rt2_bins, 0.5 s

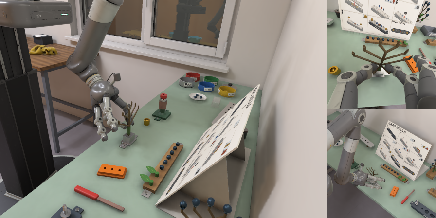R 503 -56 81, 77 -22 -60, -18 -97 13, 19, tips 0 -23 175, 30 94 177, 0 19 177, -30 95 176. Camera 796 -663 494, -22 86 -46, 95 29 9

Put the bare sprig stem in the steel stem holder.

0 128 128 128 128 128 128 180 128 108 130 128 140 122 128 153 132 128 139 122
